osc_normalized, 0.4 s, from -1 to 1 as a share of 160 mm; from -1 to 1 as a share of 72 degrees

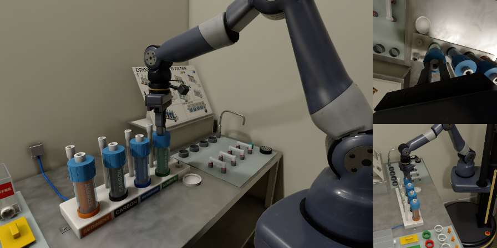R 504 246 196, 0 0 -100, -75 66 0, 21. Base. Camera -82 498 418, 82 -49 -31, -51 -86 1

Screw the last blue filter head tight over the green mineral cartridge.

[0.002, -0.001, -0.001, 0.000, 0.000, 0.091, 0.38, 0.000, 0.000, 0.000]
